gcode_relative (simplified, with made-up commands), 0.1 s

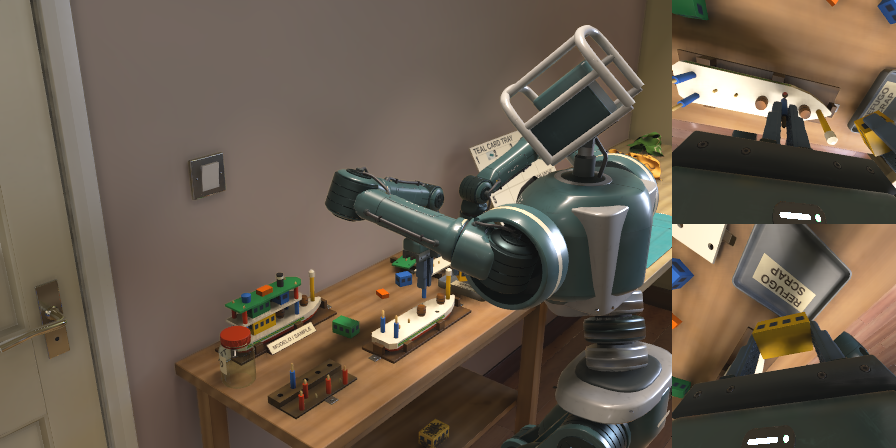R 356 -158 83, 1 0 -100, -66 -75 -1, 65. L 375 11 103, 0 1 -100, 0 -100 -1, 9. Base. Camera -479 1213 817, 64 -68 -36, -73 -68 -2

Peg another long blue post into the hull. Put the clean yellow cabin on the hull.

T1 G91 G1 X0.0 Y0.0 Z0.0 A0.0 B0.0 C0.0 S55.5
T2 G91 G1 X-0.1 Y-0.9 Z-3.3 A0.0 B0.0 C0.0 S0.5
